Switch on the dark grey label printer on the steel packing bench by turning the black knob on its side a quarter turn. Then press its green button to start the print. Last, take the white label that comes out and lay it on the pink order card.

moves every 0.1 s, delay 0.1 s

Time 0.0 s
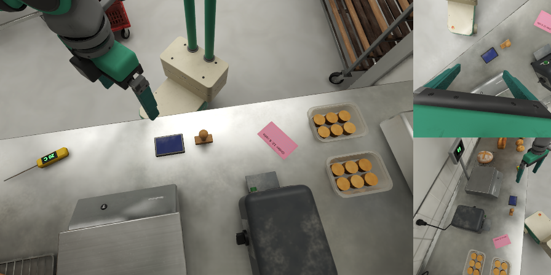C570 R457612310500600500581500442128e363558324

hold
R503502498499501499500
R508504493498503499500
R517510485496507498500
R528516477493511496496
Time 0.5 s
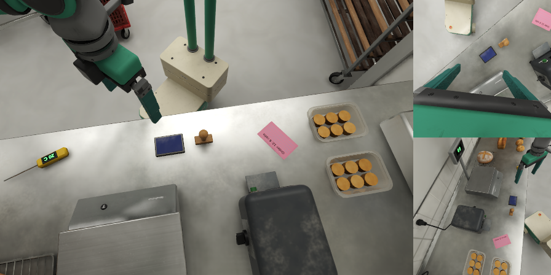C570 R460613308501600498579498439128e364558323

R536521470491514494500
R541523466489516493481
R543524463488517493500e528503485
R544525462488518492482e531503485
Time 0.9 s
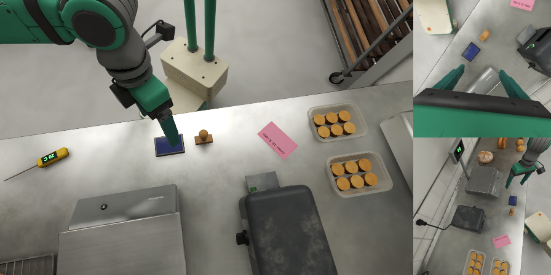C570 R476623295507598484563483425105e373560318

R544525462488518492500
R543524462487517492481
R543524463487517492500e539521481
R543524463488518492492e542523482
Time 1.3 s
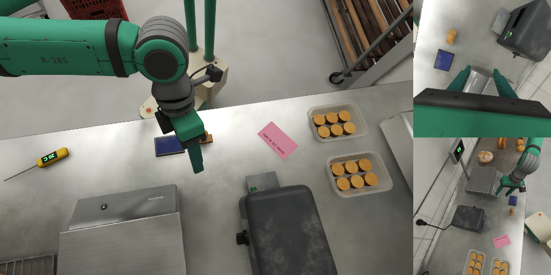C570 R494633279510593465540464416068e388562311

R537520469490514494500e537538482
R525513479492509496500e525559484
R515510485494507497500e517565488
R513508487495506497500e517556493
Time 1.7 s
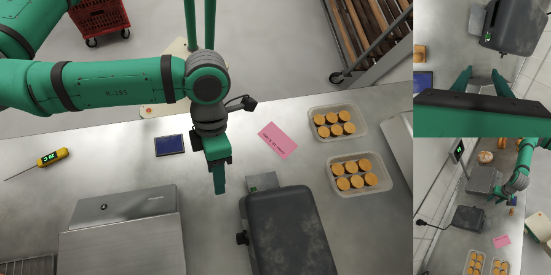C570 R508641268509587452521452415060e404579303

R514508487496506497500e519546496
R512508489e516529498
R510507491498501500500
R506504495
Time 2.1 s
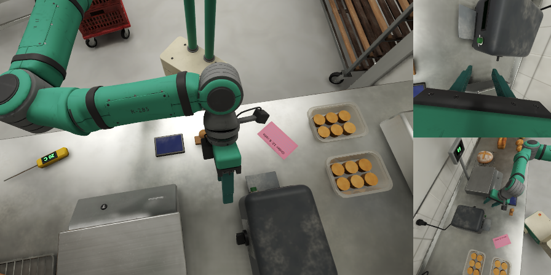C570 R513644263509585449514448416060e411599301

R503502498
hold
hold
R502504495500500500460
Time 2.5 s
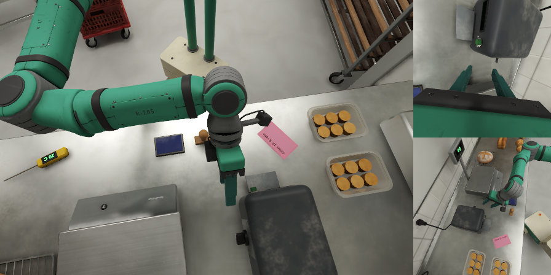C570 R515645262509585448514447416060e413599301

R504509489500500500460
R506518481500500500460
R508524473e508511500
R510528467e511512500
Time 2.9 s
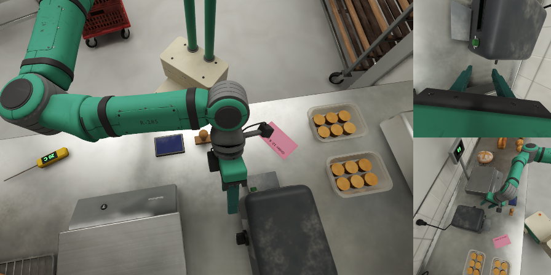C570 R517651256508585448514447416060e414602301

R511527466e513512501
R509520470499500499470e512510501
R507512476e510506501
R504505482
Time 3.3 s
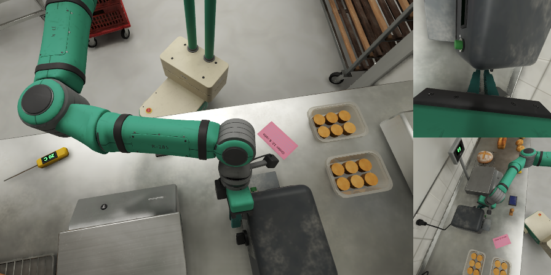C570 R521661243508585448514447416000e420606301

R503499487
R501495490
R501494491
R501496490500500500500
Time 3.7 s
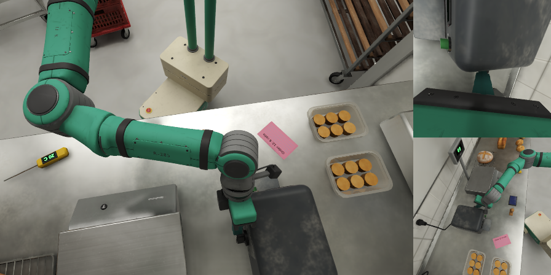C570 R522660237509585448514447416000e423607302

R501499490
R501501492
R500502494
hold
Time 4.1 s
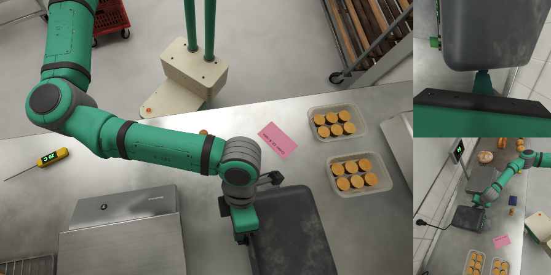C570 R522659234509585448514447416000e424606302

hold
R500501499
hold
R499501500
R498500506499500500500
R497499515e490499499
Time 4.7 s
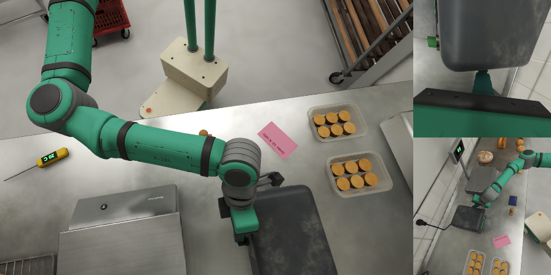C570 R522660234509585447514447416000e425606302

R495497530497500499500e484502500
R492496542496500499500e482519502
R491496549496500500500e485536505
R492495549496500500500e490530505
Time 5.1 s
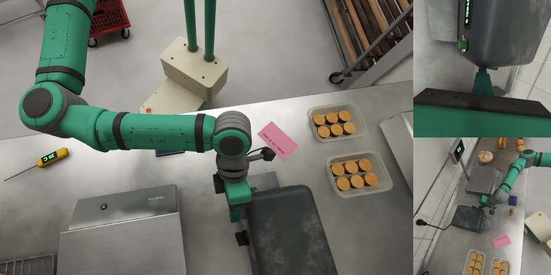C570 R520659248510582444513443419000e418610302

R496496547496501500500e496515503
R502498542496501500500e506517503
R513499536497500500500e520526506
R522501529497500500500e530529508
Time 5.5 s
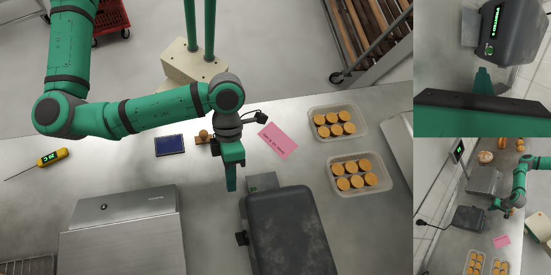C570 R520657269511578438513437423000e418623304

R529502520497500500500e535522507
R529503510497501500500e533513506
R522502496497501500500
R512500485
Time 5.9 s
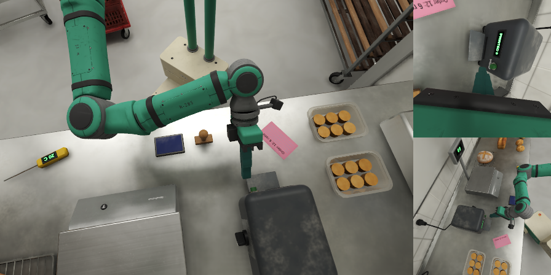C570 R531658274511575435512434426000e429629307

R506499482
R504499486499499499500
R502500491
R500500495
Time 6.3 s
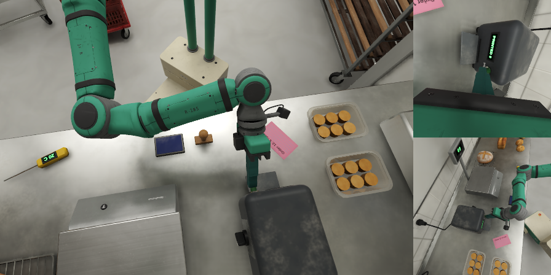C570 R533658268511574434512433427000e432629307

R500500503499500500500
R499500511497500500500
R500500518494500499500
R501501522491500498539e504520508
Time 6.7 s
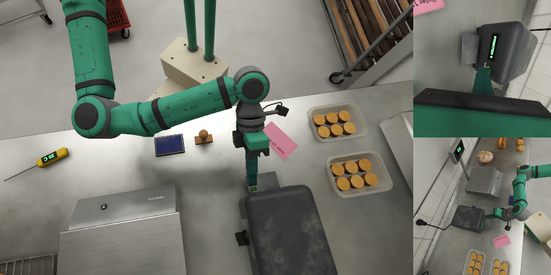C570 R533658271512571431512430430000e432631307

R506504522490500498500e510529512
R510507520489500499540e515530514
R516509518488500499534e518528516
R519511517488500498500e520526517
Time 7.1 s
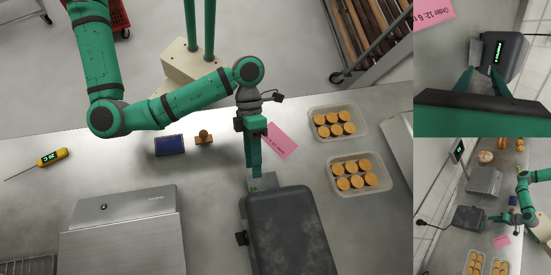C570 R536660279513561422510421440067e435640311

R517509512491501498500e517520514
R512506508494500499500e512514510
R506503504e506511507
R502502502498500500500e503510506
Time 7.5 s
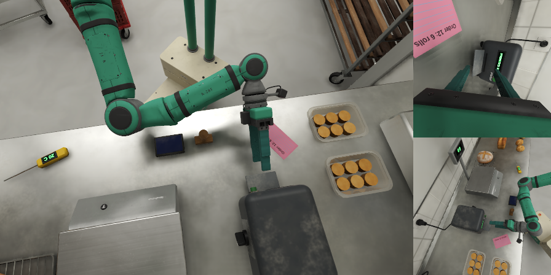C570 R543663284514551415509414450073e442649317

Re502509506
Re501509506
hold
hold
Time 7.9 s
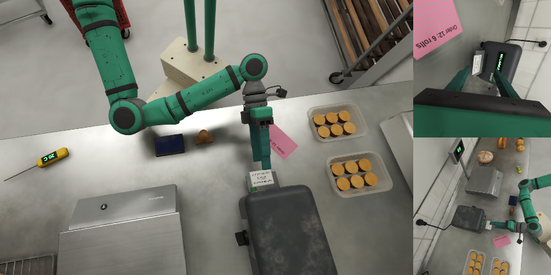C570 R543664284514550415508413451073e443653320

R501502496e500505503
R502505492e499509506
R502507489e499514509
R502507487e499516511
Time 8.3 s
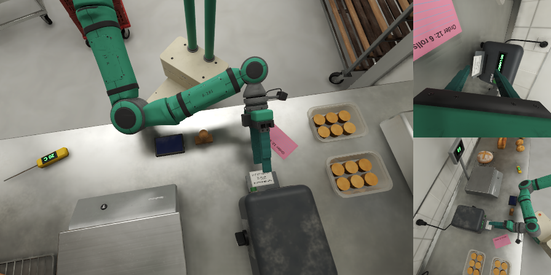C570 R544665282514550415508413451073e443655321

R502507487e499514510
R501506489e499510507
R501504493e500509507
Re501508507
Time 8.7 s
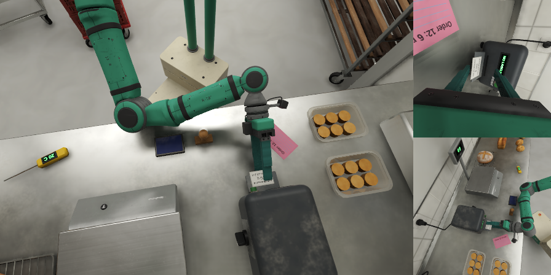C570 R545668277514550415508413451073e443661325

R500500500
hold
hold
R500500500500500500460
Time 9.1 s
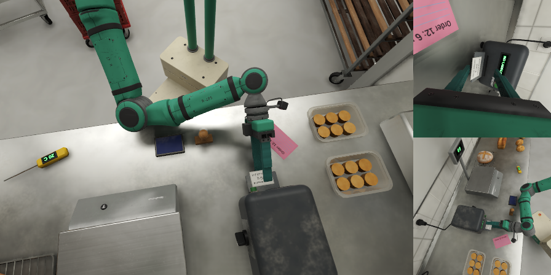C570 R545668277514550415508413451073e443663327

R500500500500500500460
R500500500500500500460
R500500500500500500467
hold
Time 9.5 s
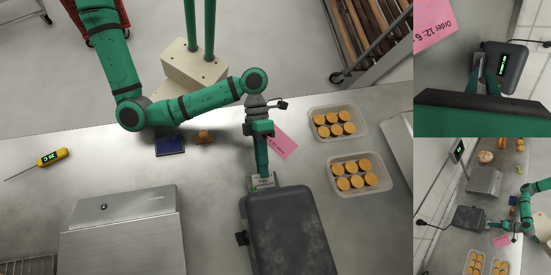C570 R545668277514550415508413451004e443663327

hold
hold
hold
R500493504e504505505
R501487508500501500500e511509511
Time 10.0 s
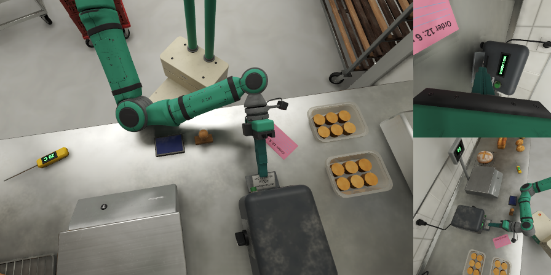C570 R545668277514550415508413451000e443663327

R500501500500500500500
hold
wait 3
R500500500
Re499495496
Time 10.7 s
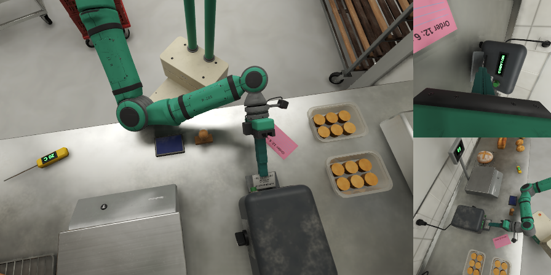C570 R545667277514550414508413451000e443663327

Re498491493
Re498490492
hold
hold
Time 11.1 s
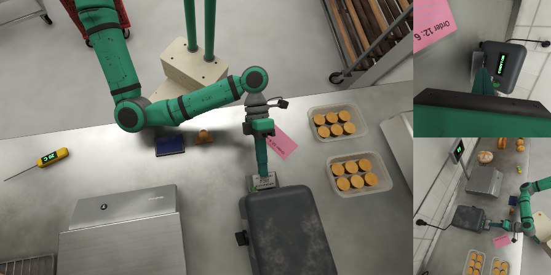C570 R545667277514549414508413451000e443660325

R500500500
hold
hold
Re499494495
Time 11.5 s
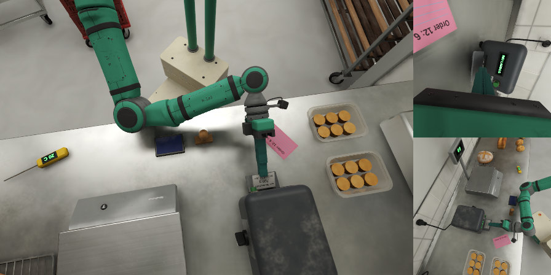C570 R544667277514550414508413451000e443660325

Re498484488
Re497478485
Re497477485
Re498481488
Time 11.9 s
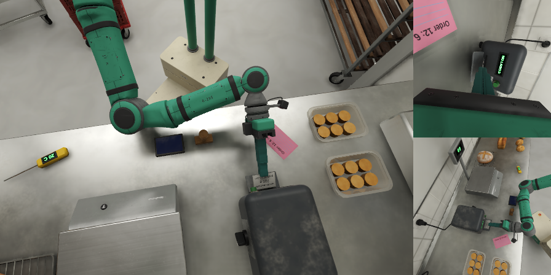C570 R545667277514549414508413451000e442654321

hold
hold
hold
R500496507502497501500e497506503
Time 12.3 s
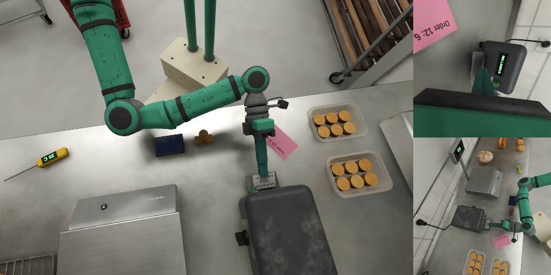C570 R545667277514549414508413451000e441650318

R501492515504493502500e496513507
R506489525507488503500e498518511
R513488533509484504500e505520514
R520492539511482505500e511515513
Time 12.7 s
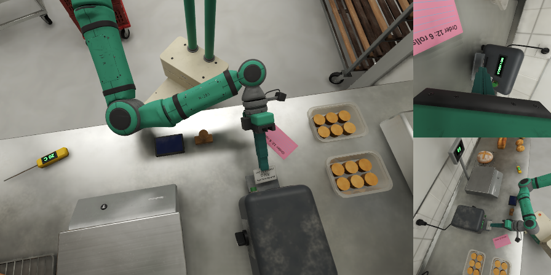C570 R546664283521555419516417447000e440654320

R526497541511480506500e514504507
R530502543511479506500e514497502
R529506541512480505500e514495501
R521507532509485504500e510496501
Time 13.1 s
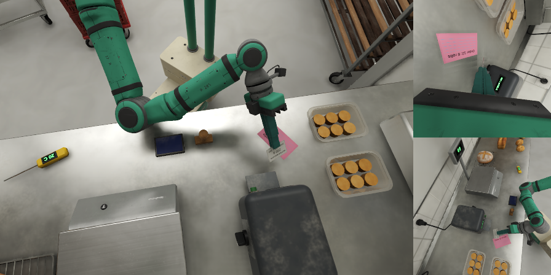C570 R556662301537569438539428443000e446657324

R513504519506490502500
R506502509503495501500
R502501504502498500500
R501500502
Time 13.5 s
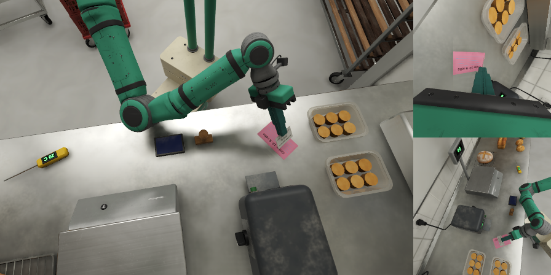C570 R562664310543576452551435443000e449656324

hold
hold
hold
Re498493495
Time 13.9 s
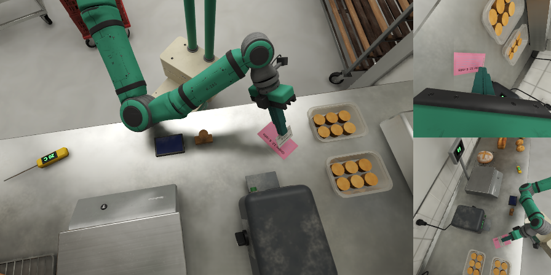C570 R563664311543577452551436443000e449656324

Re495482487
Re493474481
Re492471481
Re493470482
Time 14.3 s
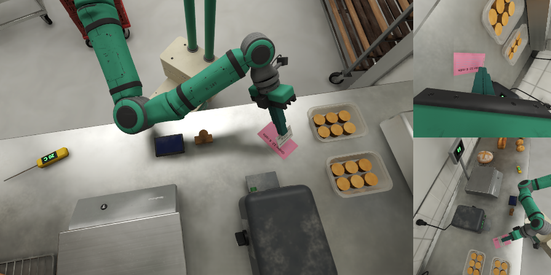C570 R563664311543576452551435443000e447647318

Re493468483
Re494467484
R500499500e495466485
Re497468488
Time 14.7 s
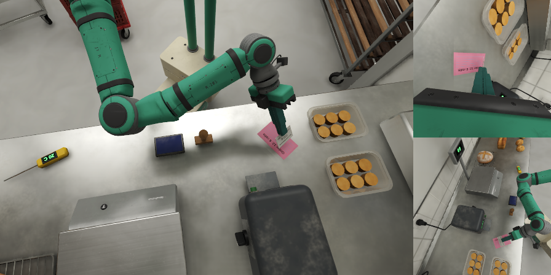C570 R563665311543576452551435443000e445636312

hold
hold
hold
R501507501e500511504
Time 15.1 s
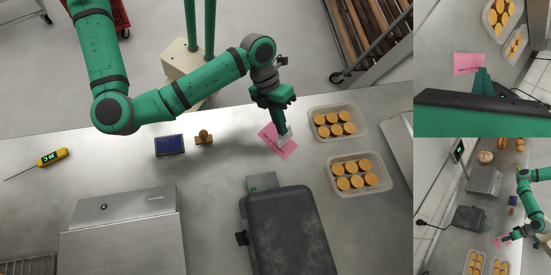C570 R563664311543577452551436443000e444628309

R502515501e501525509
R502518501e501532512
R500516500e500530513
R500510500e500519508
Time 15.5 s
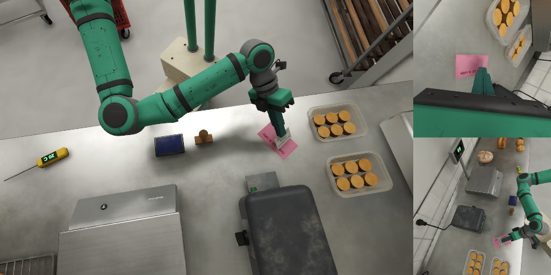C570 R563670311543577453551436443000e444637312

Re500507503
hold
hold
R500500501500500500540
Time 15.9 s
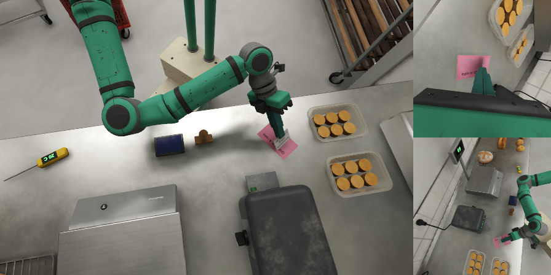C570 R563672311543577452551436443000e444642314

R500500501500500500540
R500500500500500500540
R499500499500500500510
hold
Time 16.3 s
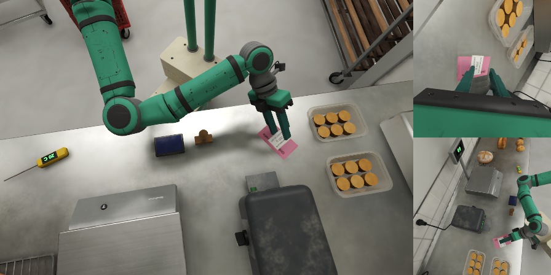C570 R564672312543577453551436443045e444642314

hold
R498499502
R495499506
R493496510
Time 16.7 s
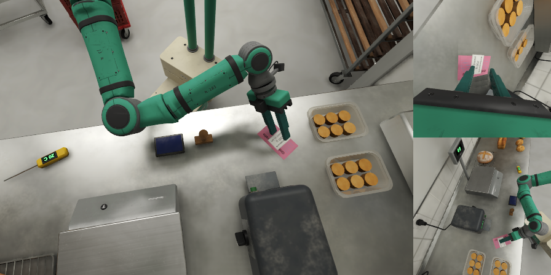C570 R563672312543577453551436443045e444642314

R491490511
R492482509500500500513e501491496
R494473506e504485494
R496467504500500501540e507482494
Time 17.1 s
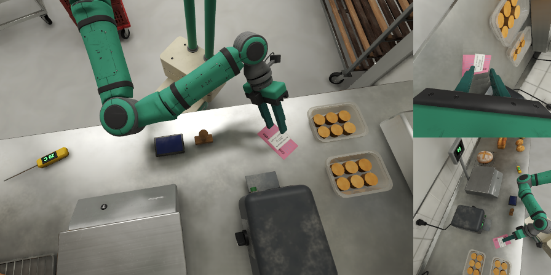C570 R559666316544576453551436443058e443641314

R496465504500500501531e508481494
R497470504e507483495
R498478503
R499488501
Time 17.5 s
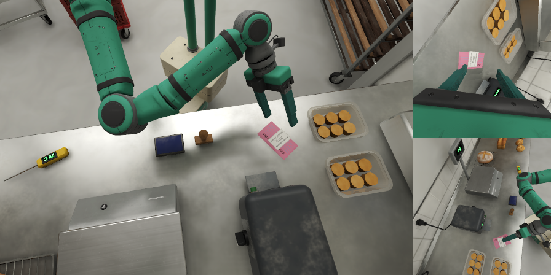C570 R558653318543577453552436443089e446634311

R499495500
hold
hold
hold
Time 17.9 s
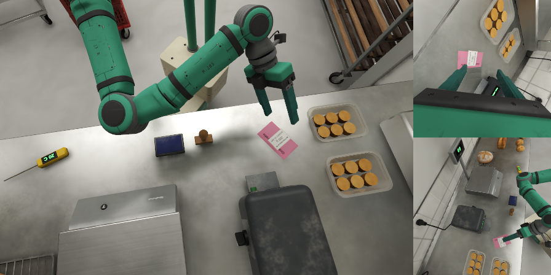C570 R557651318543577453552436443089e447632311

hold
hold
hold
hold
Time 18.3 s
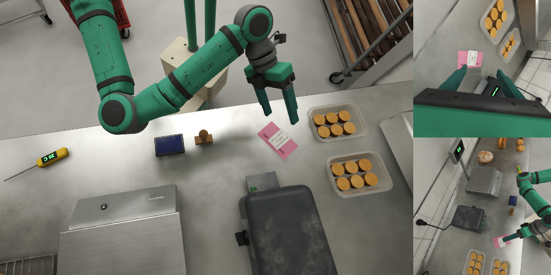C570 R557651318543577452552436443089e447632311

hold
hold
hold
hold
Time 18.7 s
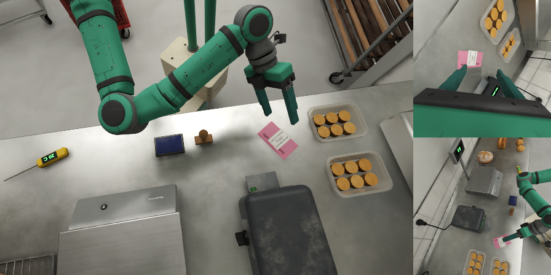C570 R557651318543577452552436443089e447632311

hold
hold
hold
hold
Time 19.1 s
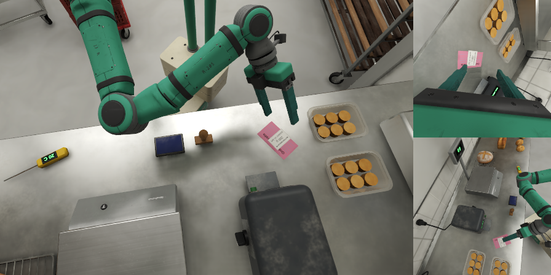C570 R557651318543577453552436443089e447632311

hold
hold
R500500500
hold
hold
hold
R499500499
done
